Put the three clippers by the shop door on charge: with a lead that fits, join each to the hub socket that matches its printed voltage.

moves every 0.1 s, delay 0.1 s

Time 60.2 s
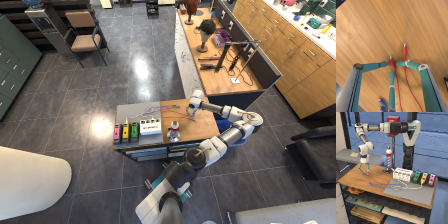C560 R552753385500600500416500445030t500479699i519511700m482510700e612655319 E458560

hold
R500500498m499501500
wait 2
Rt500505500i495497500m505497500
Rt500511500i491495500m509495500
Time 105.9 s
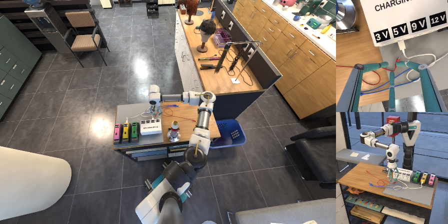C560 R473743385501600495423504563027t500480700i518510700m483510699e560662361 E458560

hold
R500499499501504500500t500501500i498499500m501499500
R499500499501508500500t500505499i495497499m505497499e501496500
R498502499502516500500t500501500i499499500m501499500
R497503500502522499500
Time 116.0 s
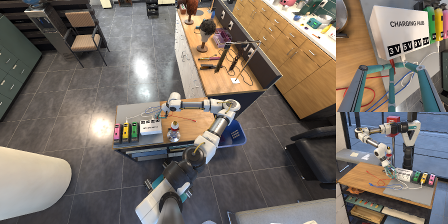C560 R474744375451587494428463559005t500493698i512508699m496501698e592659343 E458560

R499499498
R499499500499499500500
R500498502498498500500
R500498503496497499500
R499497503494495499500t501505499i485491494m516497494
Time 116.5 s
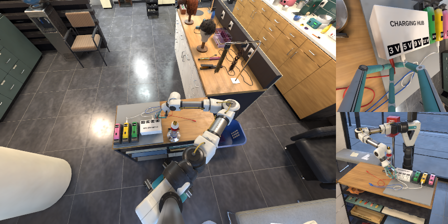C560 R474744376451587492427464559005t500492698i513507699m496501698e590659344 E458560

hold
Rt501505498i483490493
R500498499t501506498i482490492
Rt501506498m517497493
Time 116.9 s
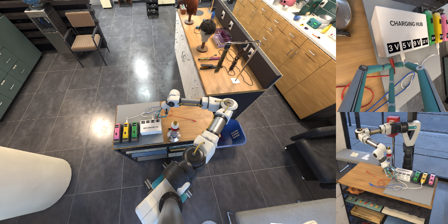C560 R474744376452586485425468558005t500492699i513507699m496501698e589659345 E458560

hold
hold
R500498498
R500498497
R500498495
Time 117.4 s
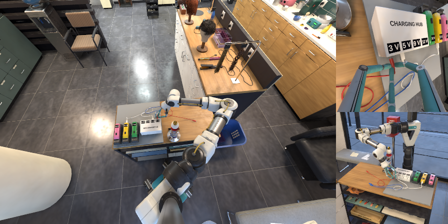C560 R474744376452586485425468558005t500492699i512507699m496501698e589659345 E458560

R500499494
R501499494
R501499495t501504498i485491494m514497494
R500499495t501505498i484490493m516496493
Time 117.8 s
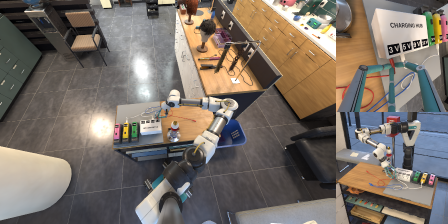C560 R475743375452586486425468558005t500492698i512508699m496501698e589659345 E458560

Rt501507498i481488492m519495492
Rt501507498
Rt501507498i482488492
Rt501507498
Rt501507497i480487491m521494491
R500499495499499500500t501508497
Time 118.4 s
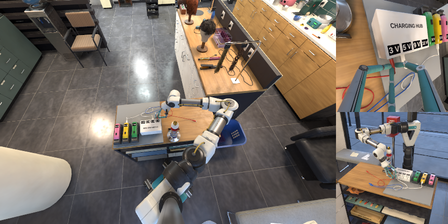C560 R474743375452586486425468558005t500493698i512508699m496501698e589659345 E458560

R501499494t501508497m521494490
R501499493497498499500t501507497
R501500491497498499500t501507497
R501500491497498499500
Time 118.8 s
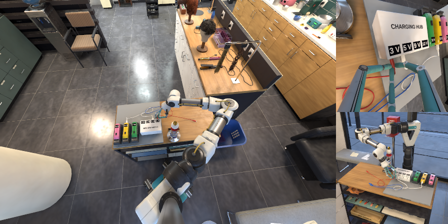C560 R475743374452586483424469557005t500493698i511509699m495502698e589659345 E458560

R501500491497498499500
hold
Rt501506499i481484491m523493490
hold
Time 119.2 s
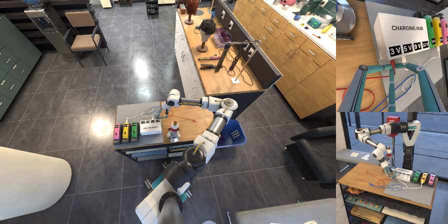C560 R475744373453586481423471557005t500494697i510510699m495503698e588659344 E458560

hold
hold
R499499496t500504499i486487494m518494493
R500499499t500501499i495496498m506498498
R500499500t500499500i500501500m499500500
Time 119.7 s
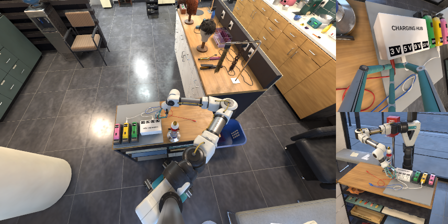C560 R475744374453586481423471557006t500494698i511510700m495502698e588659345 E458560

Rt500499500i501501500m499501500
R499496500500500500500t500498500i501501500m498502500
R499494502t500498500i501500500m498502500
R498491504502496502500t500493500i504501499m493505500
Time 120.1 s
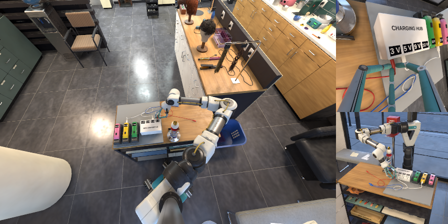C560 R475743375453586480423471557011t500491698i513512700m492504698e588660346 E458560

R498490505504491503500t500491501i506501500m492505501
R498492504507483504500t500492501i504500500m493504501
R499496503510477505500i501498500
R499499502511473506500t500498500m498501500e494499505
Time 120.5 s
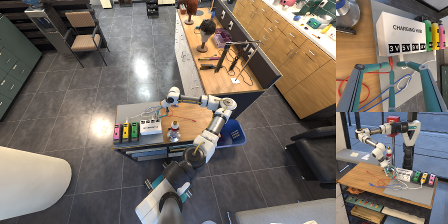C560 R475741377453586478416464541026t500482699i518512699m484509699e587660347 E458560

R499500501511473506500m499501500
R497502500509478505500
R496505498506484504500
R496506497504490503500i500499500
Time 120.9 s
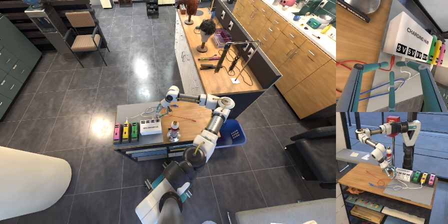C560 R474742377454585475411456512027t500481699i518511699m483510699e584660349 E458560

R497504497502494502500
R498502497
hold
hold
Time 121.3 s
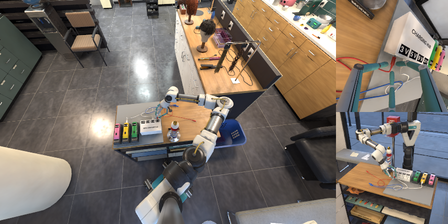C560 R473743376454585474412454507027t500481699i518510699m483510699e583660349 E458560

hold
Rt500502500i498499500m502499500
R500498497t500504500i496498500m504498500
Ri496498500
Rt500504500i496498500m504498500
Rt500504500i496498500m504498500
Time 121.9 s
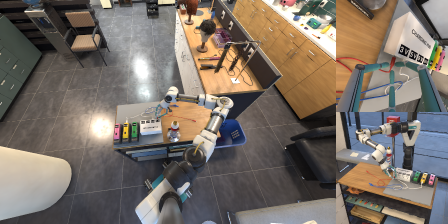C560 R473743376454585474412454507019t500485699i514508699m487508699e584660349 E458560

Rt500504500i496498500m504498500
Rt500499500i496498500m504497500
Ri500499500m504497500
Ri501500500m504497500
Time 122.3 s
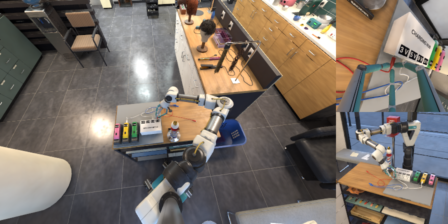C560 R473743376454585474412454507012t500486699i510506700m491506700e584660349 E458560

Rm505497500
R499499498m505497500
R499500499i499499500m502499499
Rt500505499i493496498m506496497
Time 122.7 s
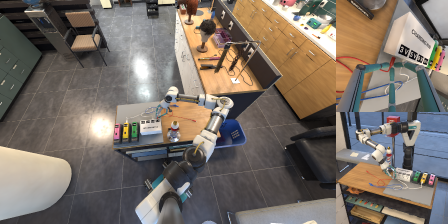C560 R473743376454585474412454507010t500485699i511506700m495504700e583660349 E458560

R499500500
hold
Rt500504499m504497498
hold
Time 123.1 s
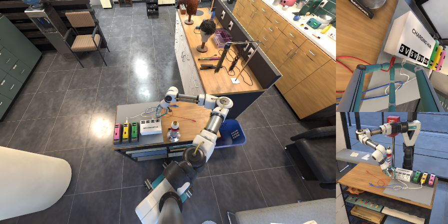C560 R473744377454585474412454507005t500486699i508505699m497503699e583661349 E458560

Rt500503499i498498499m503498499
Rt500504499i496498499m504497499
Rt500508497i491495496m509494496
Rt500510497i489494496m511493495
Ri490493496
hold
Ri490494496m511493495
Rt500510497m512492495
Ri489493495m512492494
hold
Rt500511497m513492494
Ri488493495
Rt500511496
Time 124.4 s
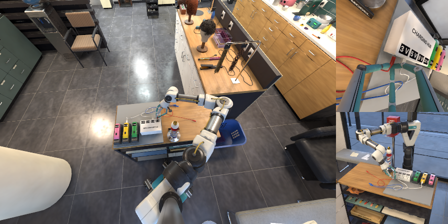C560 R473744377454585474412454507002t500488699i506504699m497503699e583661349 E458560

Rt500513495i486491493m516490492
R500499497t500514495i484490493m517489492
R500499495t500514495i484490492m518488491
R500499493i483490492
R500499491t500515494i482489491m520487490
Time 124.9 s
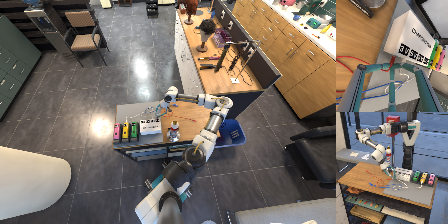C560 R473744376454585474412454507002t500489699i505504698m497503699e584661349 E458560

R500499489t500516494
R500499488
R499499487
R499499487
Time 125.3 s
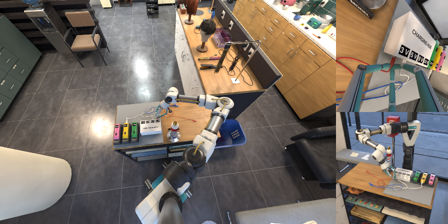C560 R473744374453585475412454507002t500489698i504504698m496503700e584660347 E458560

R499499487
hold
hold
hold
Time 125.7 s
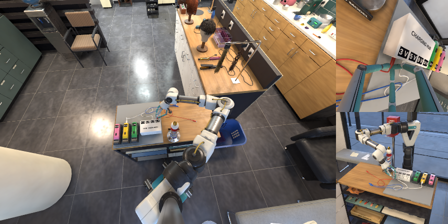C561 R472744373453585475412454507002t500489698i504504698m497503700e584660347 E458560

R499499492
R499499493
R500499496
R500499498
R500498499
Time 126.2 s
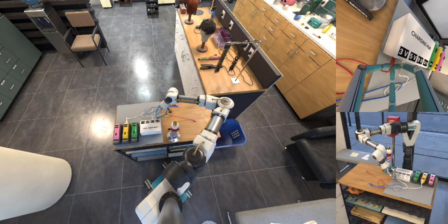C560 R472744374454585474412454507001t500489698i504504698m497503699e584660348 E458560

R500498500
hold
hold
hold
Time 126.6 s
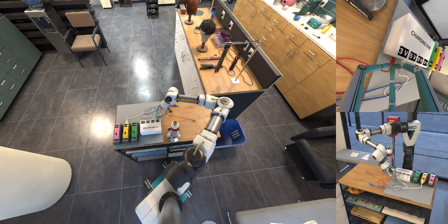C560 R473743375454585474412454507001t500489698i504504698m497503699e584660349 E458560

Rt500513495i486490493m517489491
Rt500504498i497497497m504496496
Rt500493500i510504500m490505499
Rt500490501i514507502m485508500
Rt500490502m484508502
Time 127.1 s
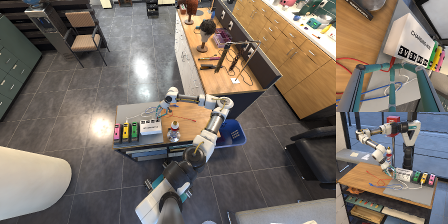C560 R473743375454585474412454507018t500482699i513507698m488507698e584660349 E458560

Rt500496501m492504501
Rm498501500
hold
R500497499
R501496500
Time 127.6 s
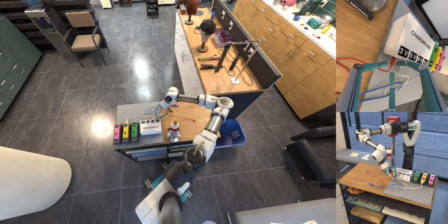C560 R473743375454585474412454507031t500478700i518511700m481511699e584660349 E458560

R503493501
R505489503
R508483507
R512478512
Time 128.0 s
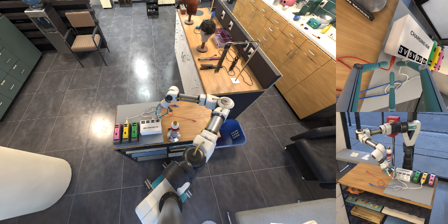C560 R475740377454585474412454507031t500478700i518511700m481511699e585660348 E458560

R518474517501499499500
R526474519502498498500
R536478518505496496500
R546485514507494494500
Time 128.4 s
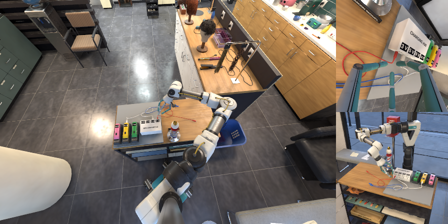C560 R483732383456586475411455504031t500478700i518511700m481511699e588658346 E458560

R556494508509492491500
R563500502511491490500
R568505496512490488500
R569506490512489488500
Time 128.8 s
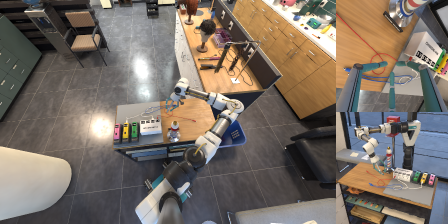C560 R505732386468593482407466490031t500478700i518511700m481511699e597655338 E458560

R569507484511489488500e532494465
R567508480510489488500
R567508477509489488500
R567508475508489488500
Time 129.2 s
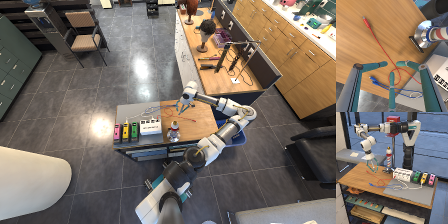C560 R529736381483598491405481474031t500478700i518511700m481511699e608652324 E458560

R564508476507490488500
R557507478507491489500e520489461
R546505483505493491500e516493467
R533503488504495493500
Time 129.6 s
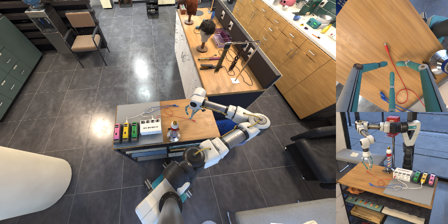C560 R551739375496600498407496462031t500478700i518511700m481511699e616648310 E458560

R520501492502497496500
R509500495501498498500
hold
hold
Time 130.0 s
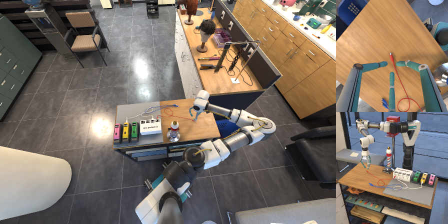C560 R556739373500600500409500460031t500478700i518511700m481511699e617647306 E458560

hold
R499503500t500502500i499499500m502499500
R499508500t500504499i495497499m505497499
R500516499t500501500i499499500m501499500
R500521499500501500500
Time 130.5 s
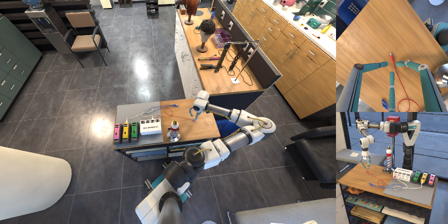C560 R556741373500600500409500460024t500481699i515509699m484509699e617647307 E458560

R500524499
R500524499
R500522499
R500517499
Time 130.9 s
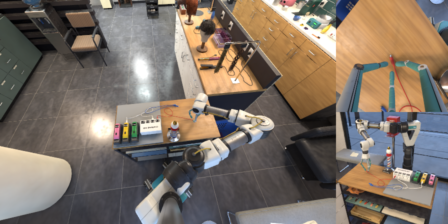C560 R557750373500600500408500460027t500480700i517509700m483510699e616647310 E458560

R500512499
R499507499
hold
R499501499
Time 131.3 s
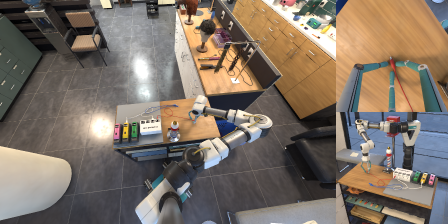C560 R557754373500600500408500460027t500480699i517509699m483510699e615647311 E458560

hold
Ri501501500
hold
Rt500503500i498499500m502499500
Rt500505500i496498500m503498500
R499501499500500500500
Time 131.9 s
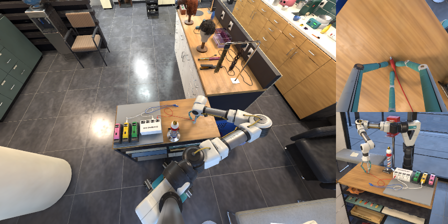C560 R557754374500600500408500461023t500482699i515509699m484509699e615647311 E458560

Rt500505500i496498500m503498500
Rt500505500i497498500m503498500
Rt500505500i496498500m503498500
Rt500505500m503498500
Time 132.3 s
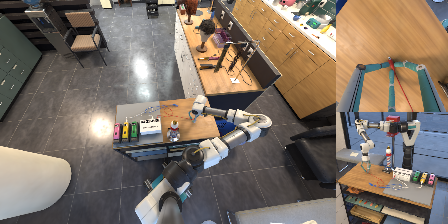C560 R557754374500600500408501461016t500486700i513507699m487507699e615647312 E458560

Rt500501500i501500500m504498500
Rt500499500m504498500
Rm504498500
Rm504498500
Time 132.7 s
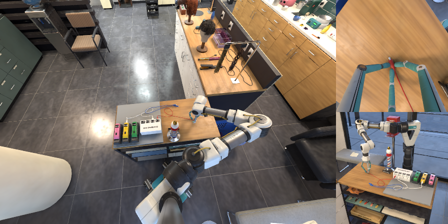C560 R557754374500600500408500461014t500487700i514507699m490505699e615647312 E458560

Ri500501500m504498500
Rm505498500
R500501498
Rm501501500
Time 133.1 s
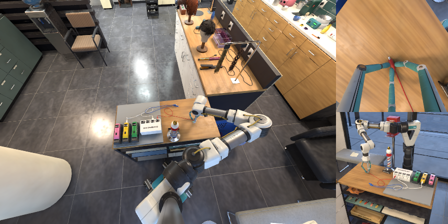C560 R557754374500600500408500461012t500486700i514508699m493503699e615647311 E458560

Rt500506498i492496498m507497497
Rt500512495i485492494m515492493
Rt500516493i479488491m520489490
Rt500512495i479488491m519492491
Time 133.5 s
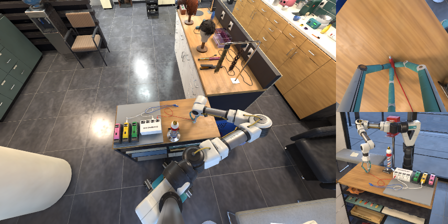C560 R557754374500600500408500461005t500492697i513507698m496500698e615647311 E458560

Rt500510497i480489492m518493492
hold
hold
R500501500
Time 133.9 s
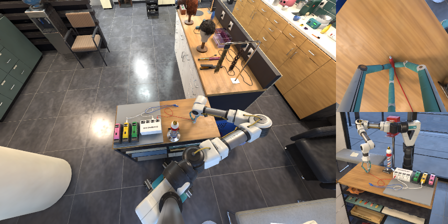C560 R557754374500600500408500461005t500492697i513507698m496500698e615647311 E458560

hold
Ri480488492m518494492
R500502500
hold
Rm519495492
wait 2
R500500499
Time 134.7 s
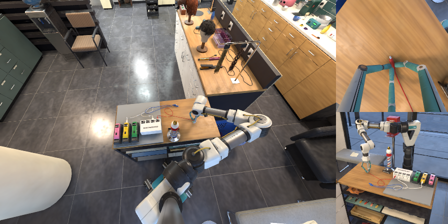C560 R557755374500600500408500461005t500492697i513507698m497501698e615647312 E458560

R500497499
R500489499e501503497
R499481499i479487491m520496492
R499472499
R499468499
